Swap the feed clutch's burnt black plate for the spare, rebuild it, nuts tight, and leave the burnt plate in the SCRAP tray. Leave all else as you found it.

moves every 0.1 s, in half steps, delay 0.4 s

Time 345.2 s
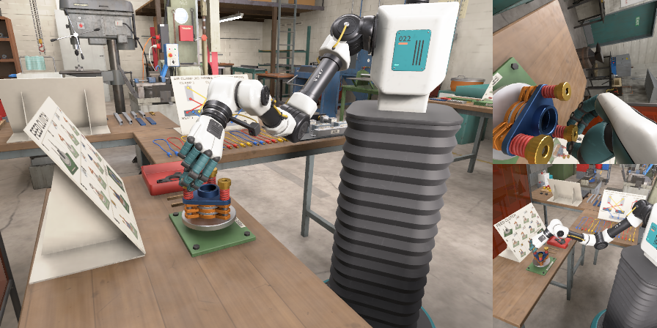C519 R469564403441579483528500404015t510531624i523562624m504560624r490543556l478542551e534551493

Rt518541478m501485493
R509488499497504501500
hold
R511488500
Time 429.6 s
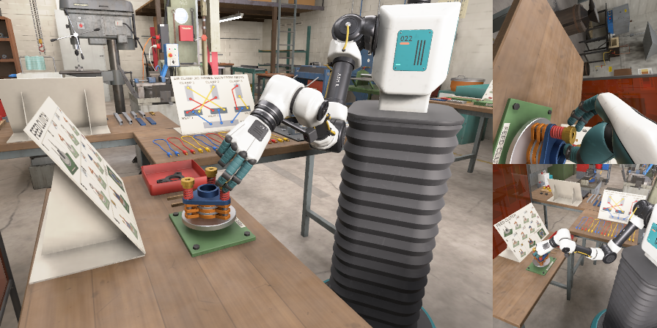C519 R489562402439579507489500401031t513523624i524570625m506568625r490542557l478541551e560557480

Ri500499500r500500502l500501503
Rr500500502l500500502
R504480501r500500502l500500501
R504454501r500500502
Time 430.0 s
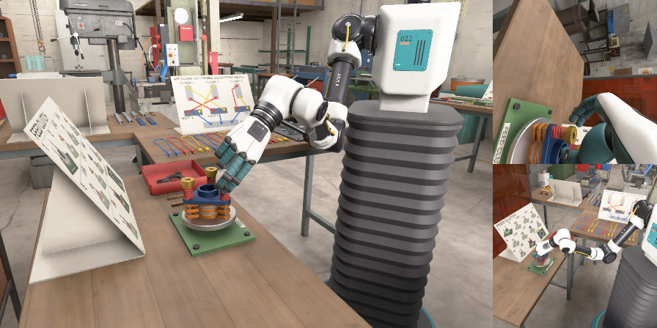C519 R489563402439579507489500401040t515519624i523574625m506574625r490540562l479539557e559557480

R500440504499492502500r500500502
R497452514500478500500
R493472523500466500500
R493486525500462500500
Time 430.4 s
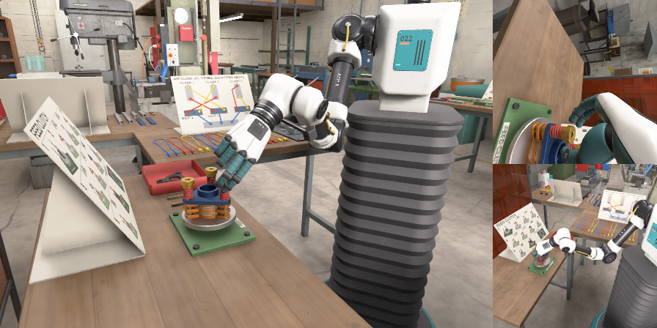C519 R489561402439579507489500401038t515520624i523573625m506573625r490540564l478539559e559557480

R493494525500460500500
R493496525500460500500
R493500525500460500500
R493500523500460500500
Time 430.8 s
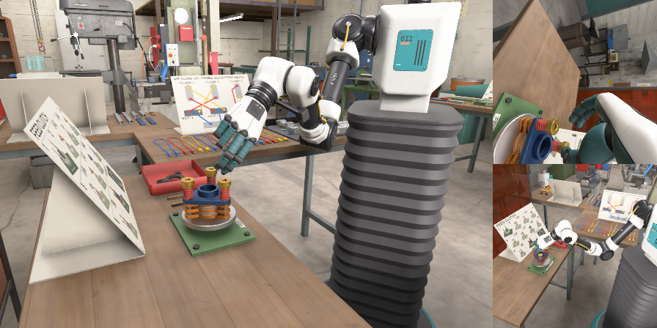C519 R488553405438579497506500400038t515520624i523573625m506573625r490540566l478539559e553556482

R491498522501460498500
R491498524499460497500
R489498524499460497500
R489498524498460499500
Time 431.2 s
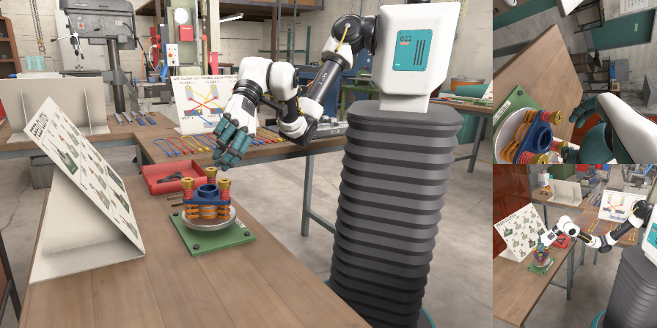C519 R486553409441578480533500406038t515520624i523573625m506573625r490540566l478539559e540556495

R490496522500460500500
R490498522500460500500
R490498522500460500500
R490500522501460498500
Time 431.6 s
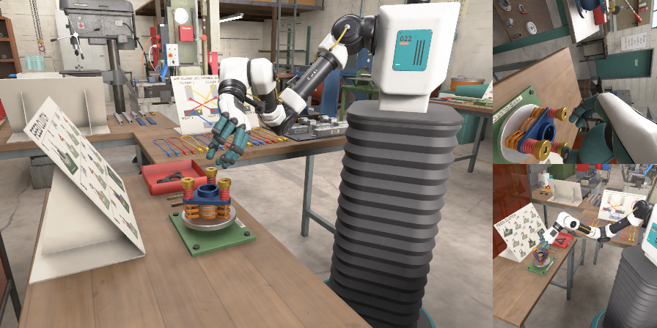C519 R484554413450579464558500419038t515520624i523573625m506573625r490540566l478539559e526549510

R490502522501460498500
R490506522498460499500
R494518517498468499500
R496532509500482500500
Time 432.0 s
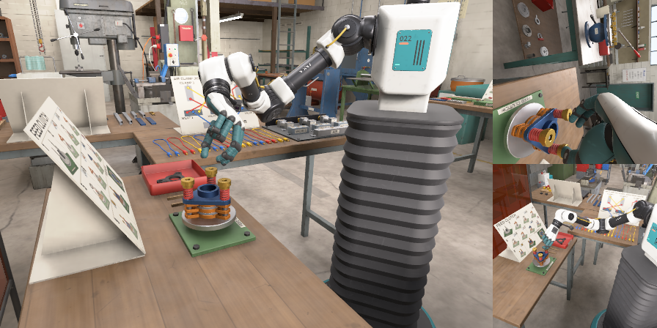C519 R482554417461578452579501438038t515520624i523573625m506573625r490540566l478539559e516540518

R501538503
R504532500
R504518501
R504508501
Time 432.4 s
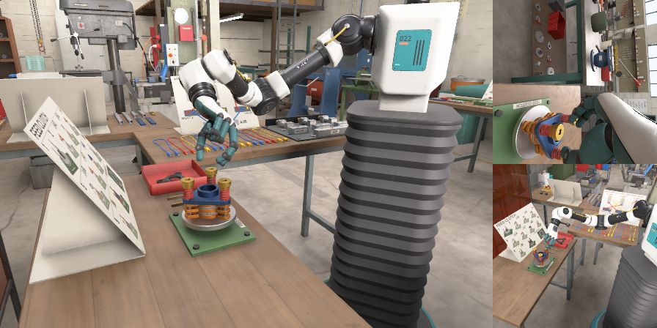C519 R480557420475578443591500460038t515520624i523573625m506573625r490540566l478539559e512535519

R502500501
hold
hold
hold
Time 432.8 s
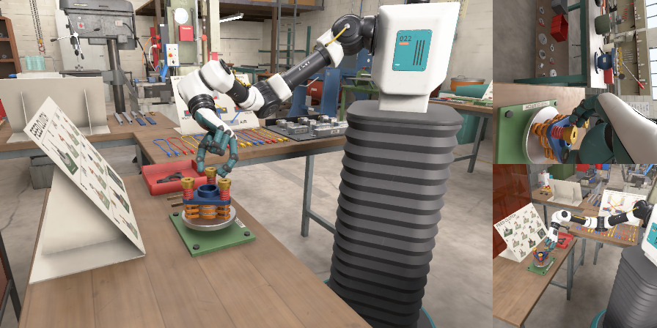C519 R480563420475579443592500460038t515520624i523573625m506573625r490540566l478539559e513537518

hold
R504494500
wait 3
R503494499t500504500i500495500m500495500
hold
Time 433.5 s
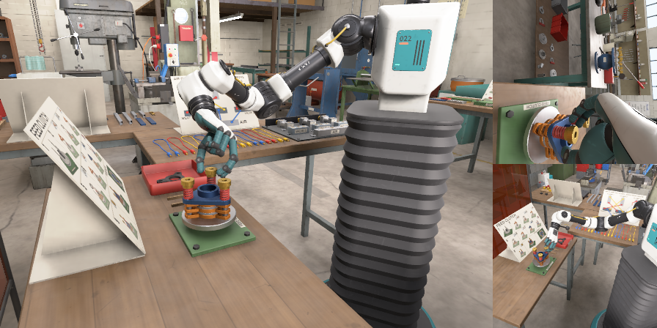C519 R480563420475579443592500460038t515520624i523573625m506573625r490540566l478539559e514537518

hold
Rt500503500i500495500m500495500
Rt500503500
Rt500503500i500495500m500495500
Rt500503500i500495500m500495500
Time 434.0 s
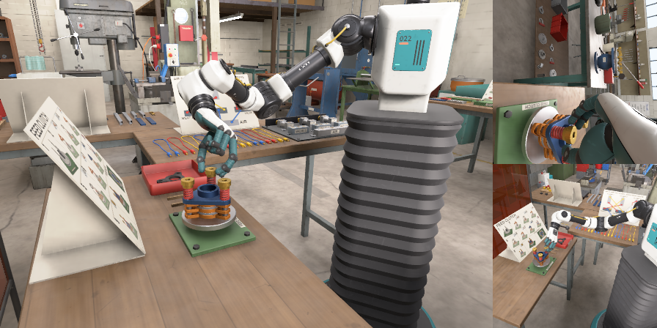C519 R480563420475579443592500460031t515523624i523569625m506569625r490540566l478539559e514537518

Rt500501500i500499500m500499500
R502496501t501512497i499494498m500495497r500500499l501500499
Rt503526492i498488496m499489495r500500497l501500497
Rt504535485i497483493m499484492
Rt504533486i498483493r500500497
Rt504533486i497481493m500483492r500500497l501501497
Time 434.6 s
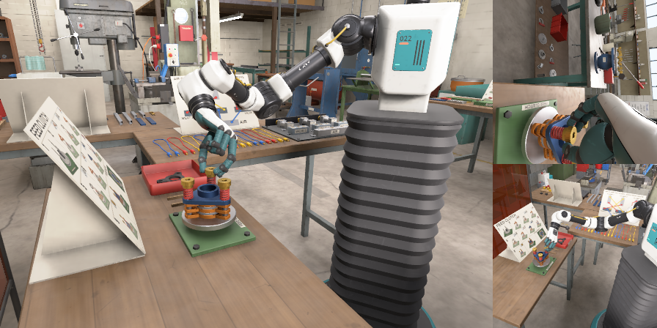C519 R480563420475579443592500460024t515525624i524564626m506564626r490540566l478539559e514537518

hold
Rr500500497
Rr500500497l500500498
R505492504
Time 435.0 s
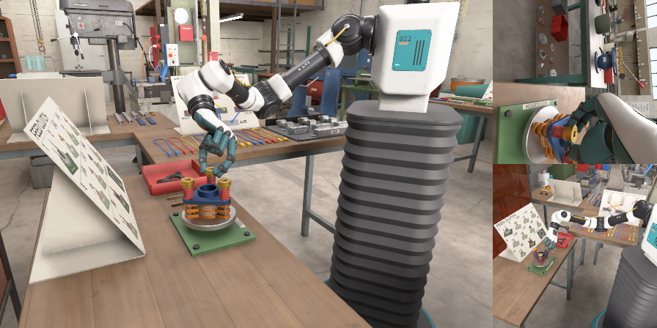C519 R480563420475579443592500460019t514529623i524563625m506563624r490540563l479539557e514537517

hold
Rt505533486i498481493r500501498l500501498
hold
hold
R507494503500516500500r499501499l500501499
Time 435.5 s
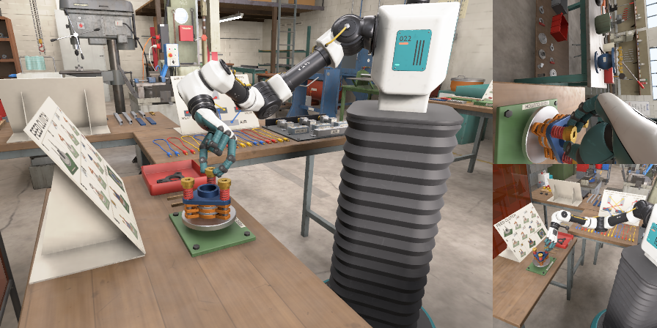C519 R480563420475579443592500460020t514529624i523564625m507563625r490540559l479540553e514537518

R507494503500532500500
R509494504500538500500
R508494501500538500500t506534485r500502499
R509494499500540500500
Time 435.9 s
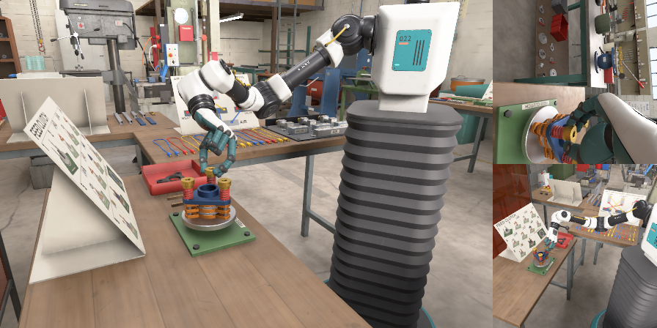C519 R480563420475579444591500459019t515529624i525563625m507563625r491541557l479541551e513537518

R507492498500540500500
R507492498500540500500t508535485i496484494
R507492498499542502500
R507492498499542502500
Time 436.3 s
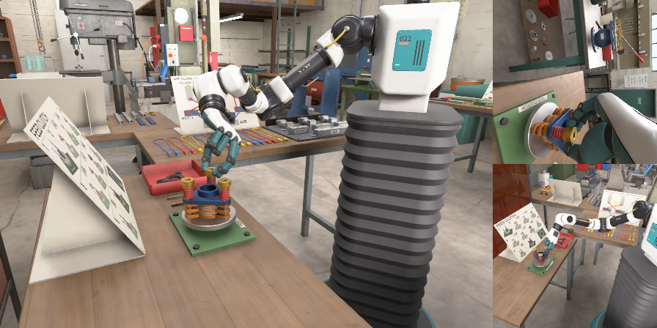C519 R480563420461579452578500437019t513528624i525562625m508563625r490542556l478541551e516540523

R507492498499538502500t510535485i497484494
R504492500499526502500
hold
hold
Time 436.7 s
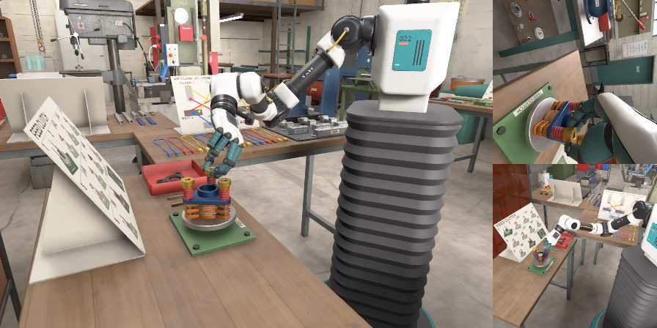C519 R480563420450579465558500418019t512528624i524562625m508563624r490543556l478541551e521546523

hold
R504492501500512500500
R506492502500522500500
R506492500500526500500t511535484m497482492
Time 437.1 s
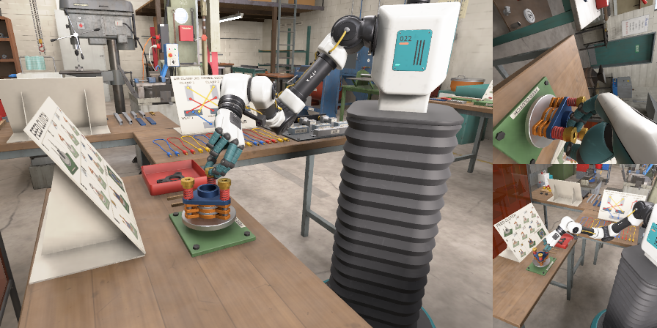C519 R480563419445579472546500411019t513528624i524562625m508563624r490543556l478541551e527551520

R504492500499524502500
R504492500499516502500
Rm500483493
R504492501498504499500
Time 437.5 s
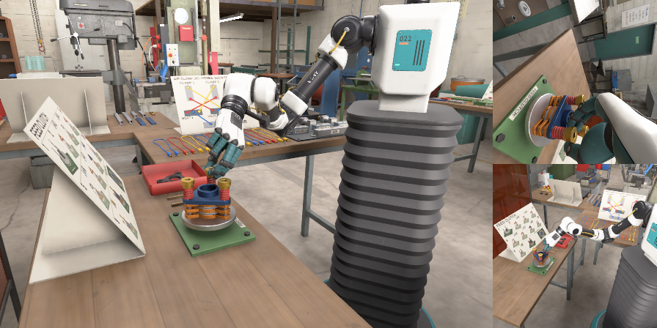C519 R480563419443579477538500407019t513528624i524562625m508563625r490543556l478541551e529553518

hold
hold
hold
hold
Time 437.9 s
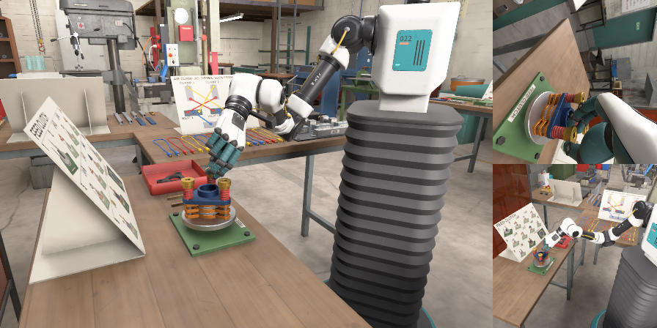C519 R480563419441579482530501404019t514529624i524562625m504563625r490543556l478541551e533556514

R504492501500512500500
R504492500500520500500
R505492498499526502500i497482493
R505492498499524502500
R504492500500516500500
R504492501500508500500
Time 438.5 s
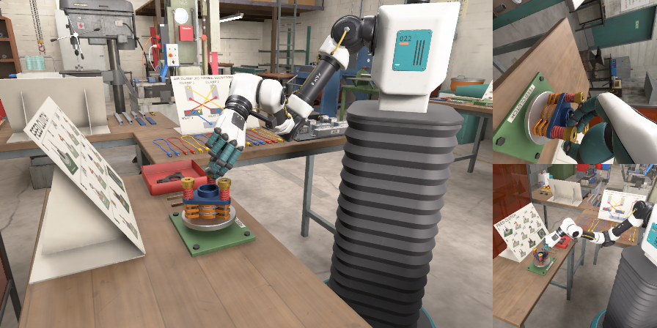C519 R480563419441579484527500404019t514529624i524563625m505563625r490543556l478541551e534556513

hold
hold
hold
hold
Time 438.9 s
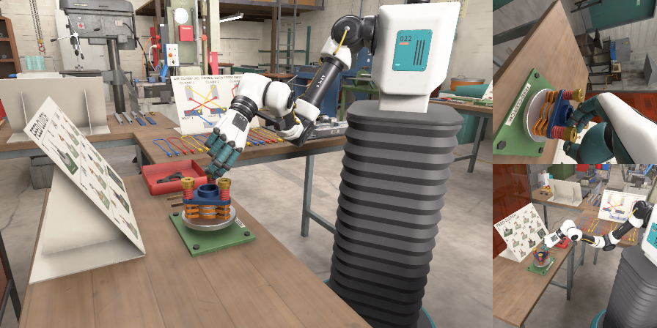C519 R480563419439579492513500401019t515529624i525562625m505563625r490543556l478541551e540559507

hold
R504492501
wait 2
R504492501497512501500
R504492500497522501500
R505492498500526500500
R505492498500524500500
R504492500500516500500
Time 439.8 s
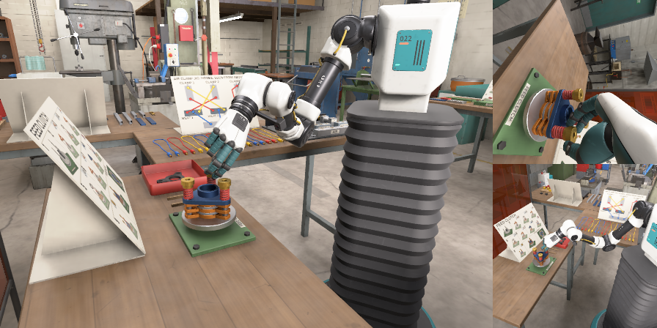C519 R480563419439579493512500401019t515529624i525562625m505563625r490543556l478541551e540559507

hold
Ri496481492
hold
R504492501499504502500
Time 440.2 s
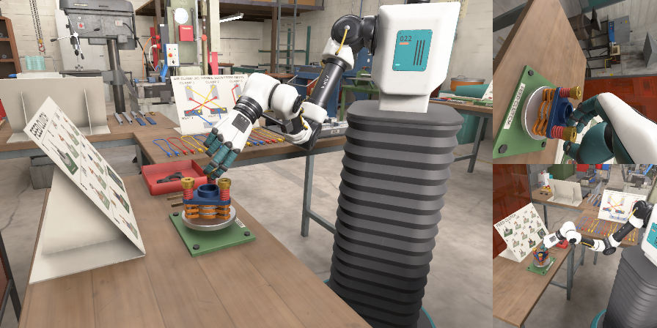C519 R480563419439579502496500400019t515529624i525562625m505563625r490543556l478541551e545560501

R504492500500512500500
R504492500500522500500
R505492498500526500500
R505492498499524502500
R504492500499516502500
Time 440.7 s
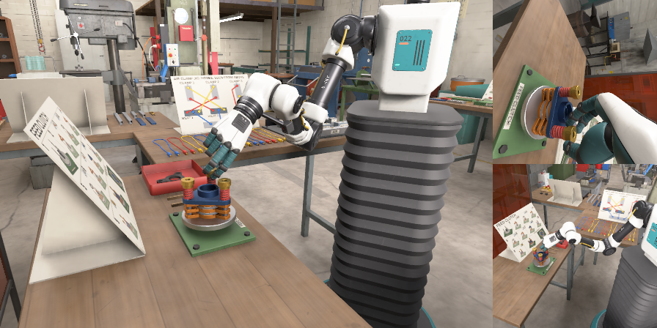C519 R480563419438579503495500400018t515529624i526562625m505562625r490543556l478541551e546560500

hold
hold
R504492500498518499500
R503492499498532499500
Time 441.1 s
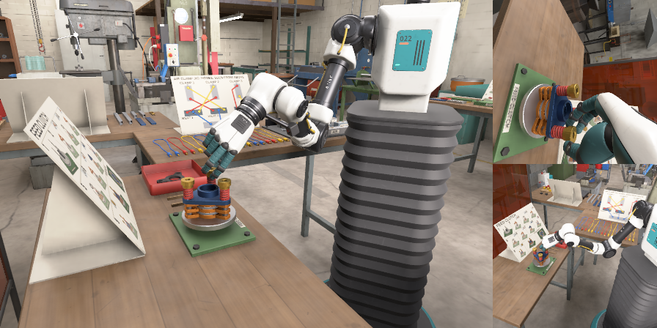C519 R480563419440579512480500402018t515529624i526561625m504562625r490543556l478541551e550560494

R505492498500526500500i494481492
hold
hold
hold
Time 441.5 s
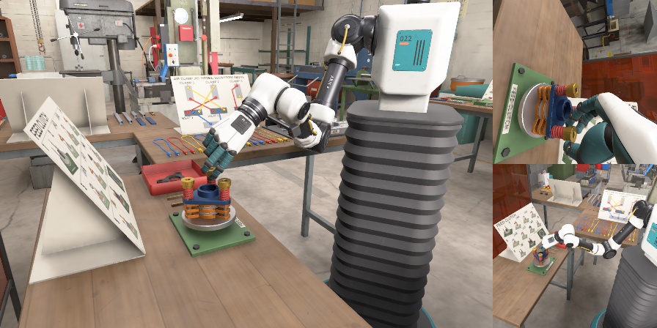C519 R480563419441579516474500403018t515529624i526561625m504562625r490543556l478541551e552560492

R504490501499512502500
R503490499499522502500
R503490499499528502500
R503490499499526502500
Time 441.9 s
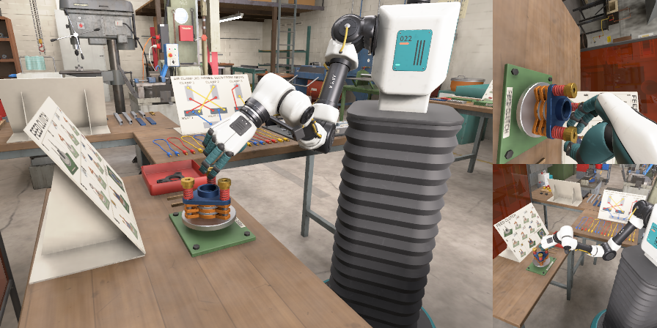C519 R480563419443579522464500407019t514529624i523562625m504562625r490543556l478541551e554560489

hold
R504490501500508500500
hold
hold
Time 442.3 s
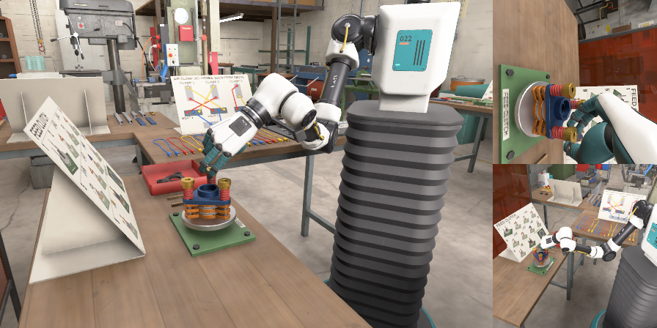C519 R480563419445579528454500411019t514529624i523563625m504562625r490543556l478541551e556559485

R504492501499512502500
R503492499499522502500
R503492499499526502500
R503490499500526500500
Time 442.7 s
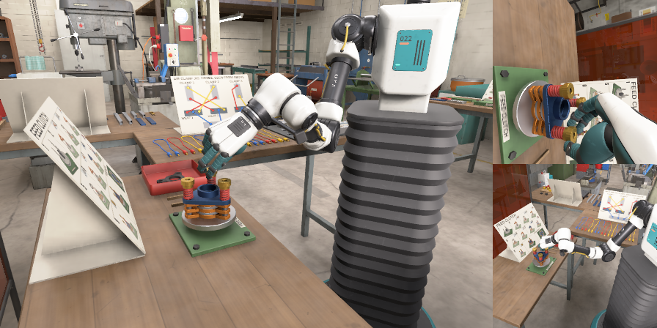C519 R480563419448579532449500414019t514529624i523563625m504562625r490543556l478541551e556558483

hold
R501494503502508501500
hold
Rt505534485
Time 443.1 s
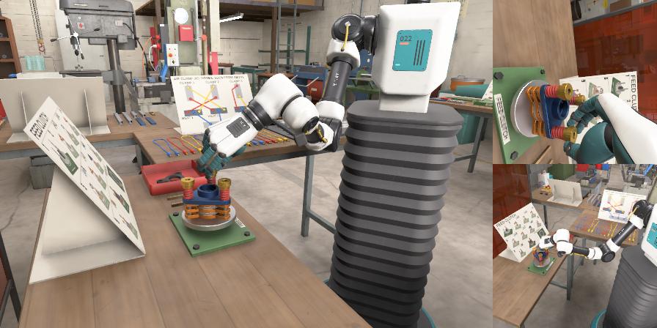C519 R480563419451579537440500420019t515529624i523563625m504562625r490543556l478541551e557556480

Rt504526490i498485495m501487494
Rt501509498i499495499m501496499
Rt500499500i500501500m500501500
Rt500497500i500503500m499503500
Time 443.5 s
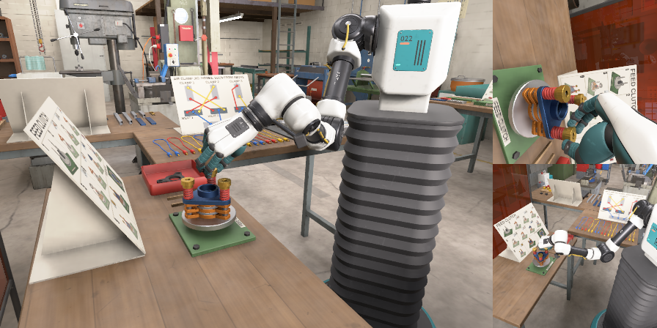C519 R480562418454579541434501424019t518529624i523563625m504562625r490543556l478541551e557555478

Rt500496500i500505500m499505500
Rt498490500i500510500m500511500r500498504l500499504
R502500501500500500500t498493500i500510499m501509500r500499503l500499503
Rt498496500i501505500m502506500r500498507l501498506
Rt498500500r500499504l500499503
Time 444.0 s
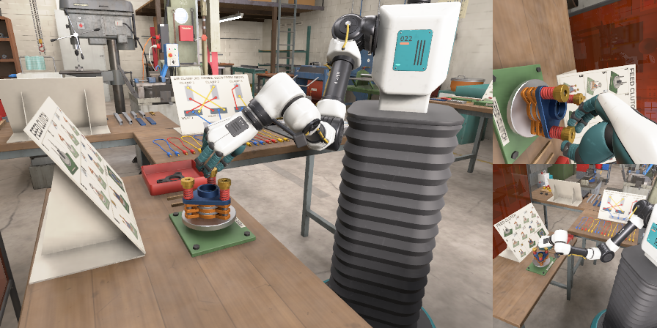C519 R480562419454579541434500425023t518527624i523565626m505564625r490543556l478541551e557555478

R504498501
Ri500499500r500500502l500500502
Rr500500502
Rr500500502
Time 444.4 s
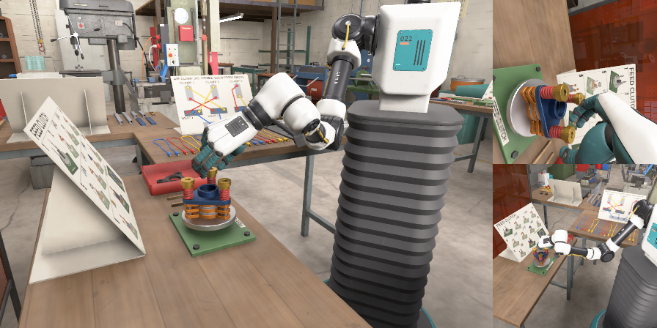C519 R480562419454579541434500425040t516519624i523575625m505574626r490541559l478540554e557555478

Rr500500502l500500502
R504496501500498500500r500500502
R504496501500484500500l501500501
R505496504500470500500
R504496506500462500500
R504496506500460500500
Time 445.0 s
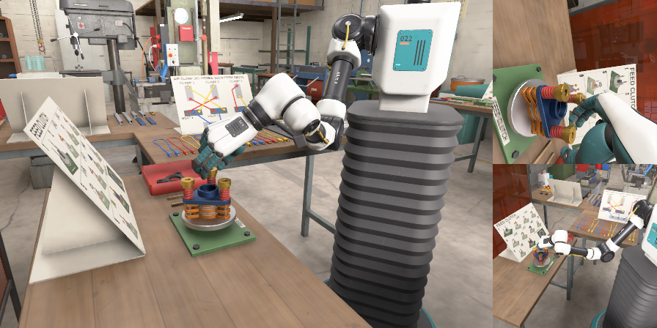C519 R480562419454579541434500425040t515520624i524574625m506574626r490540565l478539559e557555478

R504496506500460500500
R504498506498460499500
R504498506498460499500
R504496506500460500500
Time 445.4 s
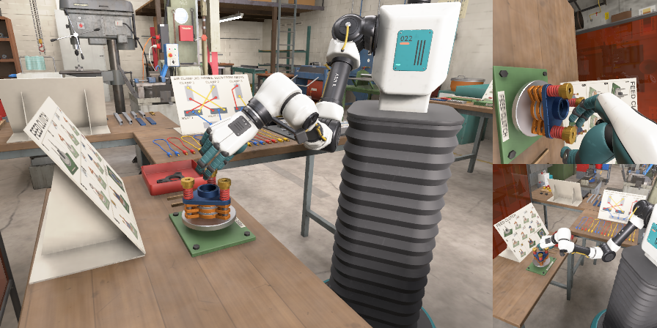C519 R480562419446579530451500413040t515520624i524574625m506574626r490540566l479539559e556557483

R502496505500462500500
R502498505500462500500
R502498505498460499500
R502496505498460499500
